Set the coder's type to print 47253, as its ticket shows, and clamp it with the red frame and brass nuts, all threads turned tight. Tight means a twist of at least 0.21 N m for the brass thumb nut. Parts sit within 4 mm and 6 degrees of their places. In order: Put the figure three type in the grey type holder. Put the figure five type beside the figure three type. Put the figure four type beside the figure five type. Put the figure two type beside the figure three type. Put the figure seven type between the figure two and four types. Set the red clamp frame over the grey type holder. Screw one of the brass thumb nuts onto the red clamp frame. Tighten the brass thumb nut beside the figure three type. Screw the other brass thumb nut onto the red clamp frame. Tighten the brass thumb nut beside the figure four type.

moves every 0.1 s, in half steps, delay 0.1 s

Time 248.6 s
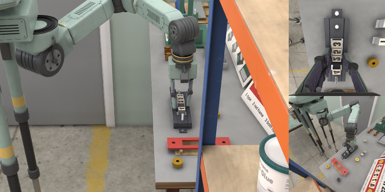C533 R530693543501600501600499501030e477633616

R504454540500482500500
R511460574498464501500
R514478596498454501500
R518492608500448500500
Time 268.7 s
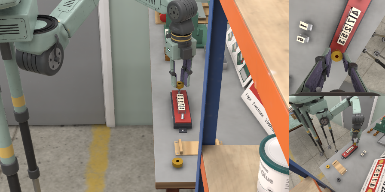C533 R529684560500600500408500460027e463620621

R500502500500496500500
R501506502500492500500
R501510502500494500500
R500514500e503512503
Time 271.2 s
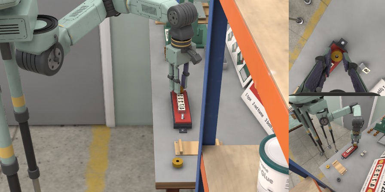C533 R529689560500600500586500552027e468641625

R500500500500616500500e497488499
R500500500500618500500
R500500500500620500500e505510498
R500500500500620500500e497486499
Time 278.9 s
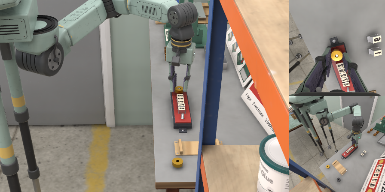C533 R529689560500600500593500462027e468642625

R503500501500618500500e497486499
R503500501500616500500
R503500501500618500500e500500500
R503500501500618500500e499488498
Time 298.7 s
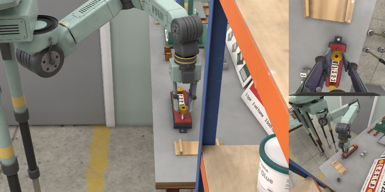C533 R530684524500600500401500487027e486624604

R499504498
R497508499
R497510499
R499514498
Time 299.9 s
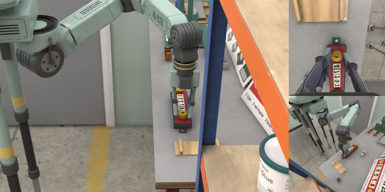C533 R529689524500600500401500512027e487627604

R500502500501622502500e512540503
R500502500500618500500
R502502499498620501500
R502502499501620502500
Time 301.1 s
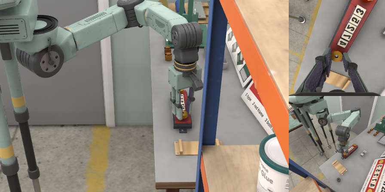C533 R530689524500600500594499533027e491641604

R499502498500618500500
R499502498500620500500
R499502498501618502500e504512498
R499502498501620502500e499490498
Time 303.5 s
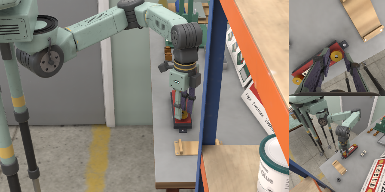C533 R529689524500600500442500419035e491643605

R499500498500380500500
R500500500502382499500
R502500499500384500500
R502500499500382500500
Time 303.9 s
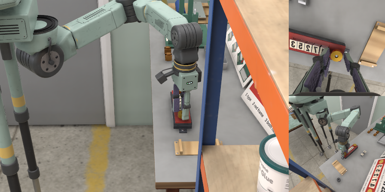C533 R530689524500600501537501407035e490637604

R500500500500382500500
R500500500500382500500
R501498502499382498500
R501500502499382498500
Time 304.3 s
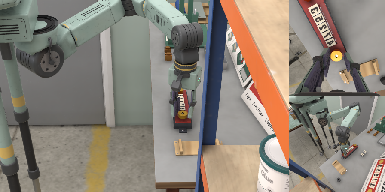C533 R530689523500600500591500459035e489631604

R501500502500382500500e496488500
R501500502500384500500e500500500
R500500500500380500500
R498500501500384500500e498498501
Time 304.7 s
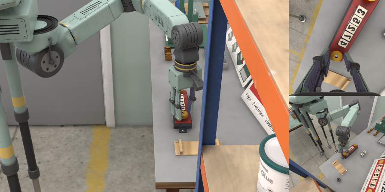C533 R530689524500600500584500555035e487627604

R498498501500382500500e498498501
R500500500500382500500e502510504
R500500500500384500500e501504502
R500502500500382500500e501504502
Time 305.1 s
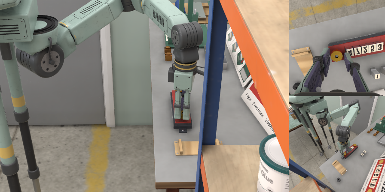C533 R530689524500600500510500600035e487626604

R498500501500382500500e500502500
R497500499500384500500
R500500500500382500500e500500500
R500500500502380499500e502502499
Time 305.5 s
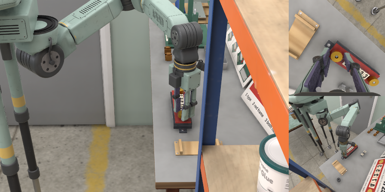C533 R529689524500600500430500571035e487625604

R499500498500380500500
R499500498500390500500
R500498500500432500500
R500500500500476500500
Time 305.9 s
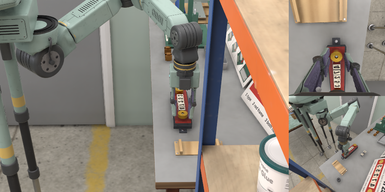C533 R529689524500600500400500496035e486622603

hold
hold
R500500500500502500489
hold
hold
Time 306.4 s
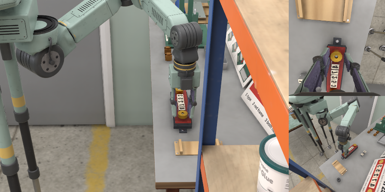C533 R529689524500600500400500492035e485621602

hold
hold
hold
R500500500500508500495
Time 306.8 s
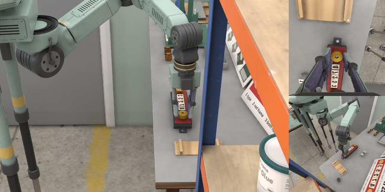C533 R530689524500600500400500492028e485621602

R500500500500548500500
R500500500500592500500e510534509
R500500500500614500500
R500500500500620500500
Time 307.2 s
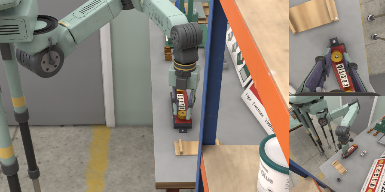C533 R529689524500600500408500538027e486624603

R500500500500616500500
R500500500500618500500
R500500500501620502500e512538501
R502500499501616502500
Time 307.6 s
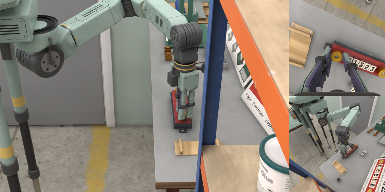C533 R529689524500600500462500592027e488632604

R502500499498616501500
R502500499498618501500
R502500499500620500500
R502500499500620500500
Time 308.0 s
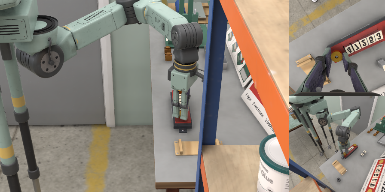C533 R530689524500600501556500583027e490639605

R501500497498618501500
R501500497498618501500e500498500
R501500497498618501500
R501500497498618501500
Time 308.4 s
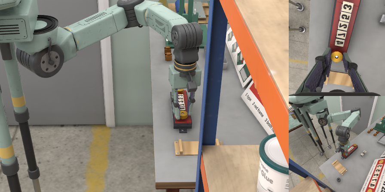C533 R530689524500600500600500509027e491641604

R501500497500620500500e503504497
R498500496500616500500e497484499
R498500496500620500500
R498500496501618502500
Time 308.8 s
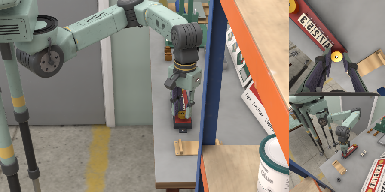C533 R530689524500600500570500428027e491641604

R498500496501618502500e500496500
R499500498499618503500e496486502
R497500499498618501500
R497500499500618500500
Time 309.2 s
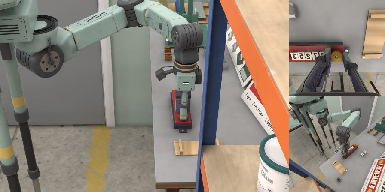C533 R530689524500600500487500401027e491641604

R497500499500616500500
R497500499500608500500
R497500499500566500500
R497500499500526500500
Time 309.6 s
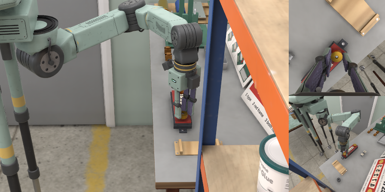C533 R530689524500600500419500441027e492645604

hold
hold
R498500501501500502510
R498500501501500502508
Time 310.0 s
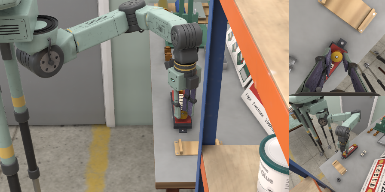C533 R530689524500600500416500445027e492646604

hold
R500500500
R500500500500490500500
R500498500500450500500
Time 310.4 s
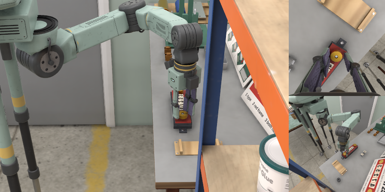C533 R529689524500600500417500444035e492646604

R500498500499408498500
R502498499499388498500
R502500499500382500500
R501500502500382500500
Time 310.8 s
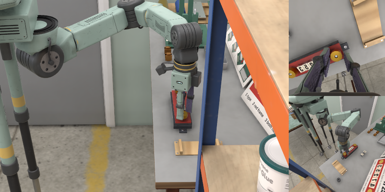C533 R530689524500600500471500404035e491642604

R500500500500382500500
R500500500500382500500
R502500499500384500500
R501500502500384500500
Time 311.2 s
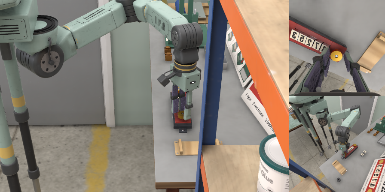C533 R530689524500600501556501417035e490637604

R501498502499382498500
R500500500499384498500
R500500500500384500500
R500500500500384500500
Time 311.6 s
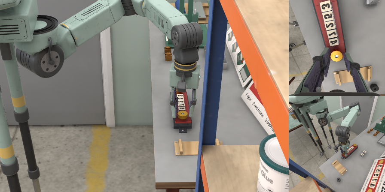C533 R530689524500600500600500491035e488630604

R500498500500382500500e496488500
R499500503500384500500e499502503
R499500503500382500500
R498500501500382500500e499502503
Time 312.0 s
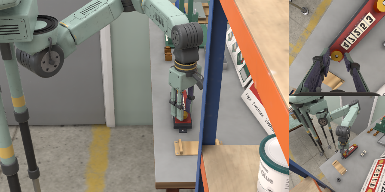C533 R530689524500600500570500572035e487627603

R499500498499384498500
R500502500500384500500e503508501
R500498500500382500500e503506501
R499500498500382500500e499494498
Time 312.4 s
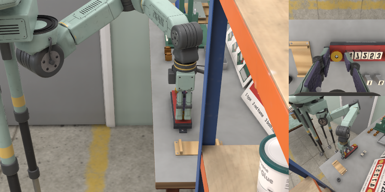C533 R529689524500600500488500599035e487626604

R498500501500382500500e500502500
R500500500500384500500
R500500500500384500500e502504499
R499500498500380500500e502504499
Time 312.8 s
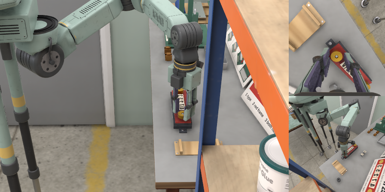C533 R529689524500600500416500554035e487625604

R499500498500390500500
R500500500500434500500
R500500500500476500500
hold
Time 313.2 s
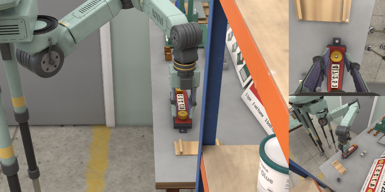C533 R529689524500600500400500493035e486624603

hold
R500498500500502500489
hold
hold
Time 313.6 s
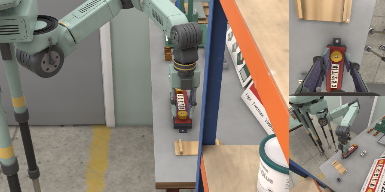C533 R529689524500600500400500493032e486623603

hold
hold
hold
R498500501500508500494
R498500501500550500500
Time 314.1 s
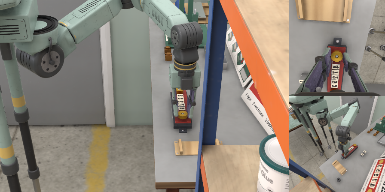C533 R530689524500600500400500493028e486623603

R500500500501594502500
R499500498501614502500e513538505
R499500498500618500500
R500500500498620501500
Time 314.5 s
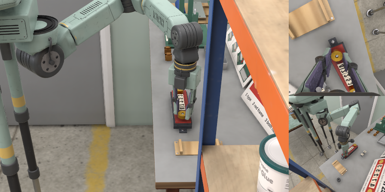C533 R530689524500600500413500549027e488628604

R500500500498620501500
R500500500500616500500e510536502
R500500500500616500500
R500500500500616500500
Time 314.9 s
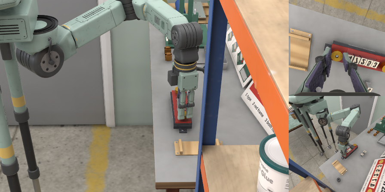C533 R530689524500600500484500599027e490636605

R500502500500616500500
R500502500500616500500
R500502500500616500500
R500502500500620500500e498496501
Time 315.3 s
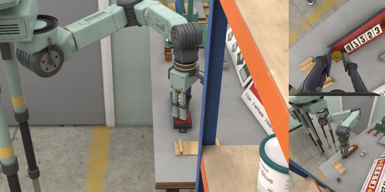C533 R530689524500600500565500576027e491641605

R502502499501616502500
R502502499501616502500
R502502499500618500500e500500500
R501502497500620500500e495488504
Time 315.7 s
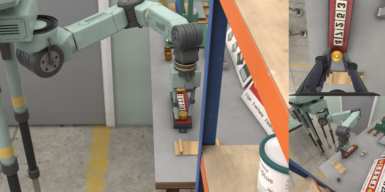C533 R530689524500600500600500497027e492642604

R501502497500618500500
R501502497500616500500
R501502497498620501500e498494501
R499502498498618501500
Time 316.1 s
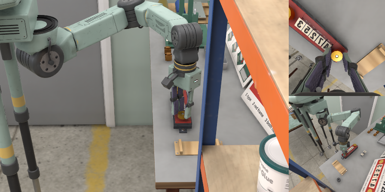C533 R530689524500600501560500420027e492643604

R499502498500616500500
R499502498500620500500
R499502498500616500500e499490498
R499502498500618500500e495480502
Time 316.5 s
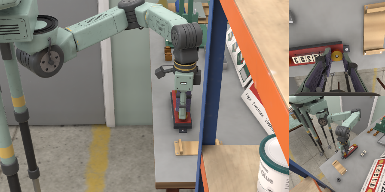C533 R530689524500600500476500403027e492644604

R499502498500612500500
R499500498500568500500
R499500498500524500500
hold
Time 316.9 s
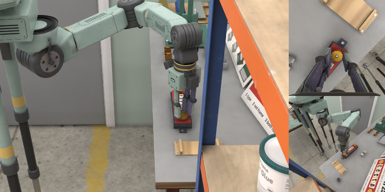C533 R530689524500600500417501444027e491642605

hold
R499500498500500500510
R499500498500500500508
hold
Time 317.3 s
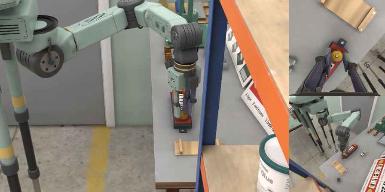C533 R530689524500600500416501446029e491643604

hold
R500500500500490500500
R500500500500450500500
R500500500500406500500
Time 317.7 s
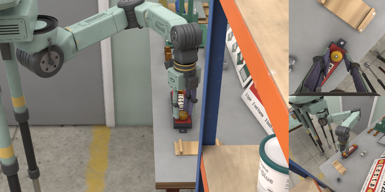C533 R529689524500600500417501444035e491642604

R500500500500386500500
R502500499500382500500
R502500499500380500500
R500500500500382500500
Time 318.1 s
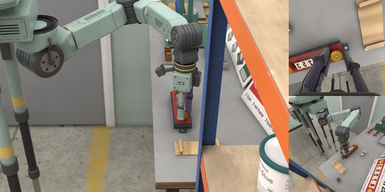C533 R530689524500600501481501402035e490638604

R500500500499382498500
R501500502499382498500
R500500500498382501500
R500500500498382501500
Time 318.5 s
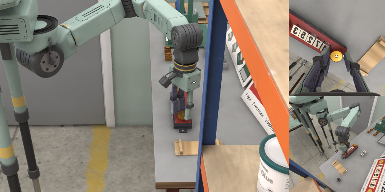C533 R530689524500600501565500424035e489631604

R501500502500382500500
R501500502502382499500e498496501
R500500500500382500500
R500500500499380498500e498500501
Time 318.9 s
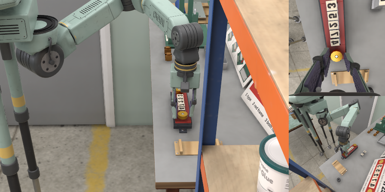C533 R530689524500600501600500502035e487627603

R498500501500382500500e499502503
R498500501500382500500e498498501
R500500500500382500500e501504502
R500500500500384500500
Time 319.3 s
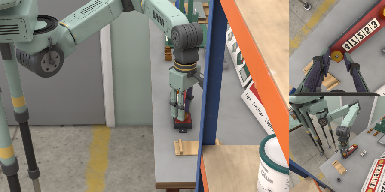C533 R530689524500600500560500580035e487626604

R500500500500382500500e503506501
R498500501500380500500
R499502498500384500500e499496498
R500500500500384500500e502506499
